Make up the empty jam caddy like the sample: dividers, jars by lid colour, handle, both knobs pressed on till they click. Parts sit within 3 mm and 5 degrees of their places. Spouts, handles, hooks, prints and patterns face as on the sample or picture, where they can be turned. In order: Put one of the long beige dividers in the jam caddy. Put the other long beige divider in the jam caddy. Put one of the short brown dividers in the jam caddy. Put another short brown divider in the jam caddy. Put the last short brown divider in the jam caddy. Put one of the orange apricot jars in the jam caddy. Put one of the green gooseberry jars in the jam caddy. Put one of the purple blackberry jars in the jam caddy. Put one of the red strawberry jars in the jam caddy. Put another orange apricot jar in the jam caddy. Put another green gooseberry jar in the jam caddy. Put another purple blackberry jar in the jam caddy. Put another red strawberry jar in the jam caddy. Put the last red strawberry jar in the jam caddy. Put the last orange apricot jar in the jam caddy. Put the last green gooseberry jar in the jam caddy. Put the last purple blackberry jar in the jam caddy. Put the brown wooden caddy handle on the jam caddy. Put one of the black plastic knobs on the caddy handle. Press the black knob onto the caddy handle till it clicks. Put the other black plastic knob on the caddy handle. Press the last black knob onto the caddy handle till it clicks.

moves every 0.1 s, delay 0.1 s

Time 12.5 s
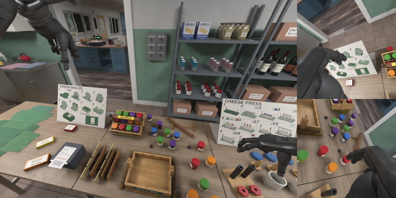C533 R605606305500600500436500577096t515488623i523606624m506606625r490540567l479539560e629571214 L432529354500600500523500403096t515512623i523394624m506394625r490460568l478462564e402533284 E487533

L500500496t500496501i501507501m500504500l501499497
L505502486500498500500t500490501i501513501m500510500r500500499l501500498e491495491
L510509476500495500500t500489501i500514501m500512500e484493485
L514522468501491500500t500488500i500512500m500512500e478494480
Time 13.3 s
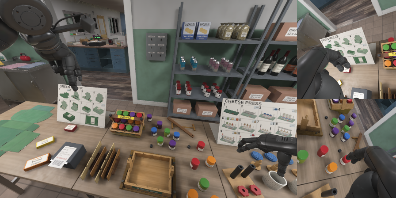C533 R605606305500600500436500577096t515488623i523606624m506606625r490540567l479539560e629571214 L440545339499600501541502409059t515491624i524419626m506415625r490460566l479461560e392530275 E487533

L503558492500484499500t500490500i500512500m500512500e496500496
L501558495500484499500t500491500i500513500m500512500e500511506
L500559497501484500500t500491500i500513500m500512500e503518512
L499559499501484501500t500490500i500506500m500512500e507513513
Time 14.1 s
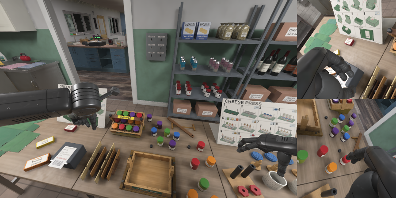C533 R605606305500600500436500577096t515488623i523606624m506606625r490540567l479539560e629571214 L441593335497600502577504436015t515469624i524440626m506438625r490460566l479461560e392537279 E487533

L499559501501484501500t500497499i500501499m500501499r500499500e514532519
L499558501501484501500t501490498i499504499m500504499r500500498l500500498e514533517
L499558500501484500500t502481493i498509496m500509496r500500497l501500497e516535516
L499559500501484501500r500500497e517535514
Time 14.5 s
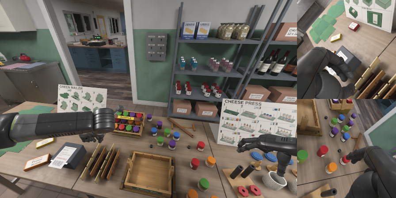C533 R605606305500600500436500577096t515488623i523606624m506606625r490540567l479539560e629571214 L441621335495600502590506458000t516459622i523446624m506444623r490460564l479461558e399554288 E487533

L499559500500484501500t499508503i501495502m500496502r500500502l500500502e518537512
L499556500500486501500t499508503i501496502m500495503r500500502l500500501e518538509
L499550500501489500500t499509504i501495502m500494503r500500502l500500502e516533506
L499541500500492500500r500500501l500500501e512526503
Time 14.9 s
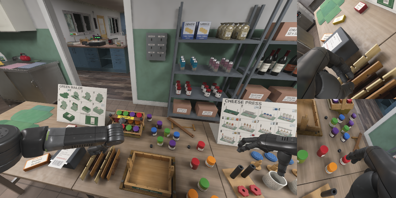C533 R605606305500600500436500577096t515488623i523606624m506606625r490540567l479539560e629571214 L441644335493600502597507477006t515463623i523442625m506442625r490460565l479461558e406568292 E487533

L499526500500495500500e509516502
L499512500t500501500r500500501
hold
hold
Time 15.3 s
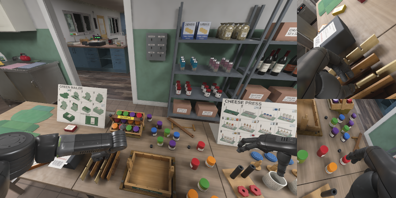C533 R605606305500600500436500577096t515488623i523606624m506606625r490540567l479539560e629571213 L441651335493600501598507481010t515465624i523441625m506440625r490460566l478461559e409573292 E487533

hold
L499499500
hold
hold
L498499500
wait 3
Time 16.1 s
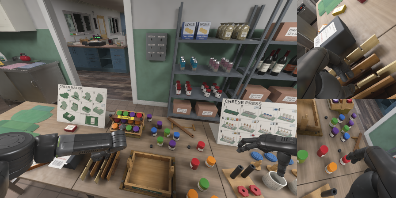C533 R605606305500600500436500577096t515488623i523606624m506606625r490540567l479539560e629571214 L441651335493600501598507481010t515466624i523441625m506440625r490460566l478461559e408573292 E487533

L499506500
L498512501
L498513500
L498509500
L499508500
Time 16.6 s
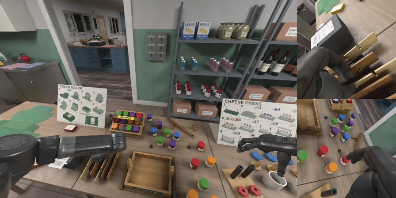C533 R605606305500600500436500577096t515488623i523606624m506606625r490540567l479539560e629571214 L441655335493600501598507481010t515466624i523441625m506440625r490460566l478461559e409576292 E487533

L499507500
L498506500
L497505501
hold
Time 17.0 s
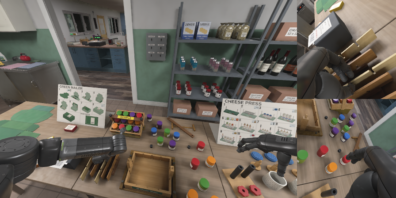C533 R605606305500600500436500577096t515488623i523606624m506606625r490540567l479539560e629571214 L440657335493600501598507481010t515466624i523441625m506440625r490460566l478461559e409577292 E487533

hold
hold
hold
hold
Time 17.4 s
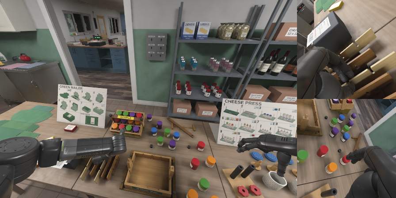C533 R605606305500600500436500577096t515488623i523606624m506606625r490540567l479539560e629571214 L440658335493600501598507481010t515466624i523441625m506440625r490460566l478461559e409577291 E487533

L499500500t500498500i500503500m500502500
Lt500495500i500505500m500505500
Li500505500
Lt500495500i500506500m500505500
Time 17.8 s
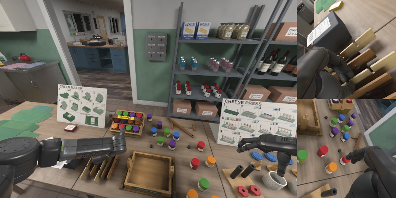C533 R605606305500600500436500577096t515488623i523606624m506606625r490540567l479539560e629571214 L440658335493600501598507481006t515464624i524443626m506442625r490460566l478461559e409577291 E487533

Lt500501500i500502500m500505500
Lt500497499i500502499m500501499
Lt501490497i499504498m500503498r500500498l501499498
Lt502483494i498506497m500504497r500500497
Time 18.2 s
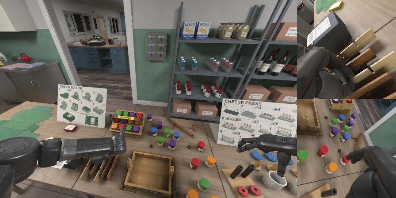C533 R605606305500600500436500577096t515488623i523606624m506606625r490540567l479539560e629571214 L440658335493600501598507481002t515464625i524447626m506447626r490460566l478461559e409577291 E487533

L499498500t502483494i498507497m500506497l501499497
L499487500i498508497m499507497r500500497
L500475501500501500500r500500497l500500498
L508465505500504500500l500500498e500478505
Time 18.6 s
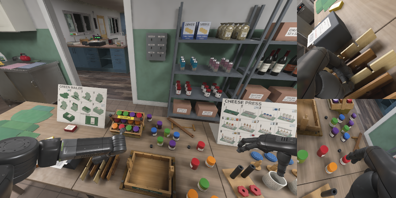C533 R605606305500600500436500577096t515488623i523606624m506606625r490540567l479539560e629571213 L440655335493600501598507481000t515460624i524446625m506446625r490460562l479460556e408575291 E487533

L518464510500508500500m500506497r500500497l500500498e509477509
L532473517500516501500e519482512
L541486522499525501500r500499497l500499498e524490512
L546495522499531501500e527492512
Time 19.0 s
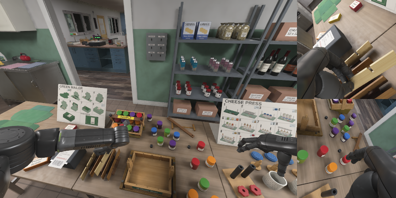C533 R605606305500600500436500577096t515488623i523606624m506606625r490540567l479539560e629571214 L447643339493600502595507469000t515461624i524447625m506447625r490460560l479460554e412568294 E487533

L547498520500534501500e525494510
L549500513500535501500r500499498l500499498e522494508
L550500505500534500500e518495506
L550499494501534500500e516494505
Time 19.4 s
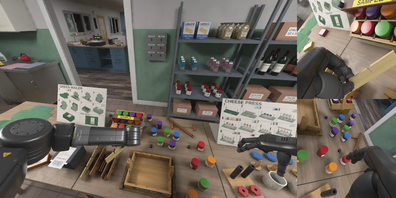C533 R605606305500600500436500577096t515488623i523606624m506606625r490540567l479539560e628571213 L470642347492600505567509426000t515461624i524447625m506447625r490459557l478459552e423565299 E487533

L548499486501535501500r499499499e513493504
L545499477501535501500e510492503
L542500471500534501500e507495502
L540500467500533500500e502506500
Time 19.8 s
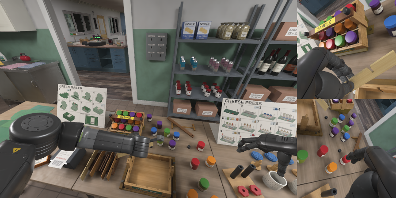C533 R605606305500600500436500577096t515488623i523606624m506606625r490540567l479539560e628571213 L487642342494599509529510405000t515461624i524447625m506447625r490458556l478458551e427562300 E487533

L536501468500530500500e500512499
L527506474500523500500e503510500
L518509483501516500500e502511500
L508508492500508499500e500512499
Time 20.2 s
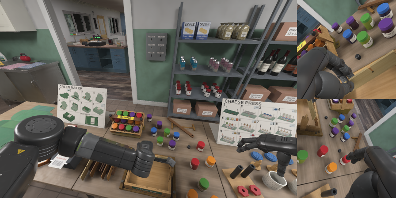C533 R605606305500600500436500577096t515488623i523606624m506606625r490540567l479539560e628571214 L503644329497599511485511402000t515461624i524447625m506447625r490458556l478458551e428566300 E487533

L502503498500503499500
hold
hold
hold
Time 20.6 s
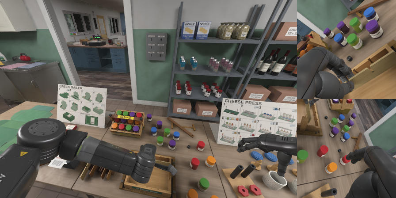C533 R605605305500600500436500577096t515488623i523606624m506606625r490540567l479539560e628571214 L505645327498599512481511403000t515461624i524447625m506447625r490458556l478458551e427568300 E487533

hold
L499503500504500500500e499513498
L499506499508501499500e497525495
L499507499507501499500
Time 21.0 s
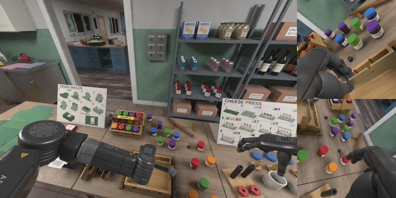C533 R605606305500600500436500577096t515488623i523606624m506606625r490540567l479539560e628571214 L505646327498599515480514403000t515461624i524447625m506447625r490458556l478458551e427569299 E487533

L499505500
L500505500
L502505500
L501506500
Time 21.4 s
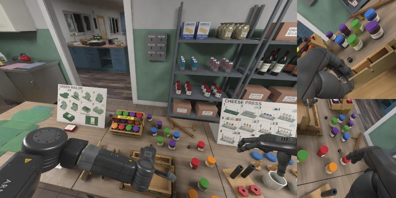C533 R605606305500600500436500577096t515488623i523606624m506606625r490540567l479539560e628571214 L505648327499598520480519404000t515461624i524447625m506447625r490458556l478458551e426575298 E487533

L499507500500500499500e499512497
L497509500500500497500e494517494
L496511501499500496500e491519492
L497513501499500497500
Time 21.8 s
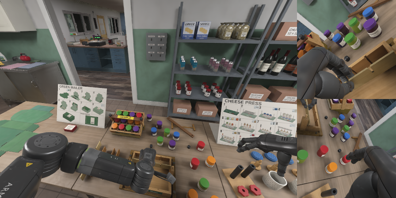C533 R605606305500600500436500577096t515488623i523606624m506606625r490540567l479539560e628571214 L505652327501598519480519404000t515461624i524447625m506447625r490458556l478458551e425580297 E487533

L497515501
L499512500500500499500
L499509500
L499504500
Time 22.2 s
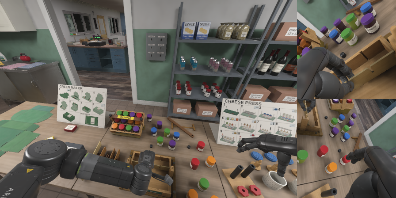C533 R605606305500600500436500577096t515488623i523606624m506606625r490540567l479539560e628571214 L505657327503598519481519404000t515461624i524447625m506447625r490458556l478458551e424585295 E487533

hold
hold
hold
E495509
E481532
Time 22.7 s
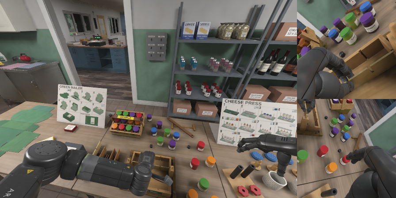C533 R605606305500600500436500577096t515488623i523606624m506606625r490540567l479539560e628571214 L505658327503598519481519404000t515461624i524447625m506447625r490458556l478458551e424586295 E487533

E464561
E452580
E453579
E467555
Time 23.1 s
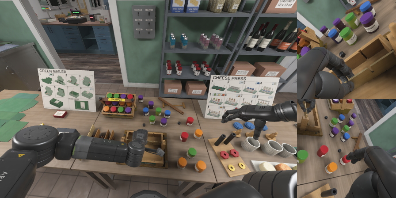C548 R592601322500600500425500566096t515488623i523606624m506606625r490540567l479539560e629566235 L490653329501598519495519402000t515461624i524447625m506447625r490458556l478458551e415581285 E478548

hold
hold
hold
hold
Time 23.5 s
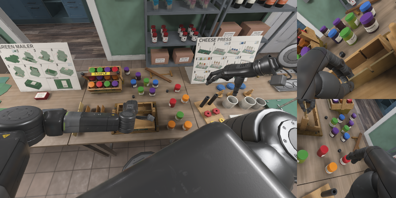C556 R584598331500600500420500560096t515488623i523606624m506606625r490540567l479539560e628563247 L481650329499598519504519402000t515461624i524447625m506447625r490458556l478458551e410578279 E473556

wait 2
L499500500t502488496i499506498m500505498r500499500
Lt501495498i500502499m500502499
Lt500501500i500499500m500499500r500501500
Lt500501500r500501500
Lt500502500i499498500m500498500
Lt500502500i500498500m500498500
Lt500503500i500496500m500497500
Lm500497500r500500502l500501501
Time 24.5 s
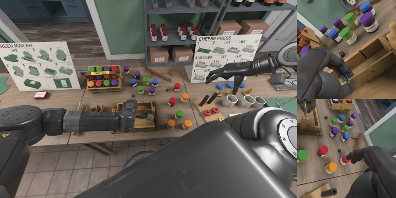C556 R584598331500600500420500560096t515488623i523606624m506606625r490540567l479539560e628563248 L481650329499598519504519402006t515464624i524443626m506443625r490458556l478458551e410578279 E473556

Lr500500504l500502504
Lr500503504l501503504
L499498500m500499500r500501506l501501505
L499489500r500500504
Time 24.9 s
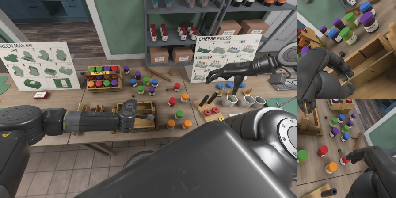C556 R584598331500600500420500560096t515488623i523606624m506606625r490540567l479539560e628563248 L481650329499598519504519402009t515465624i524441626m506441625r490460560l478461555e410578279 E473556

L497478501500501500500r500499503l500500503e495484503
L486467502500505500500r500500502e482471499
L473463504499510500500r500500502l500500502e469462491
L458468507498517500500r500500502e456458478
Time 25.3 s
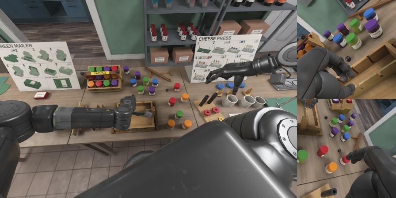C556 R584598331500600500420500560096t515488623i523606624m506606625r490540567l479539560e628563248 L476639330500598519497519402009t515465624i524441626m506441625r490460564l478461558e403568277 E473556

L449479508498523500500e453457469
L443489508498526500500e458457466
L443496507497527500500
L443498505497528500500
